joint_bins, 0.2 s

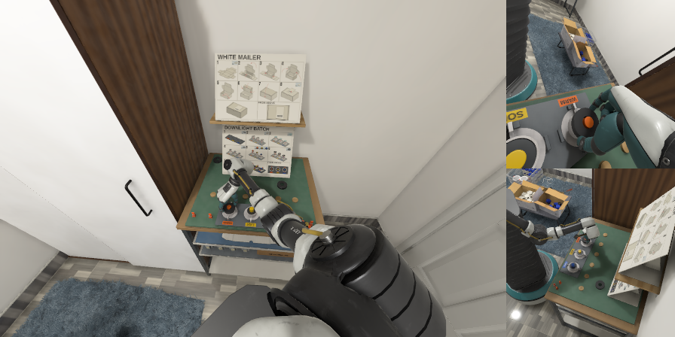R joints 31 21 66 55 -97 -86, 489 -303 63, -1 0 -100, 14 99 0, 35, tips 15 12 124, 15 79 125, 7 45 63, -10 43 56, -22 42 51. Torso joints 444. Base. Head -43 42. Camera 54 -62 754, 54 -50 -67, -68 -73 0

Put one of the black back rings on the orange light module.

128 128 127 128 129 127 53 128 128 128 128 128 128 128 128 128 128 128 128 128 128 128 128 128 128 128 128 128
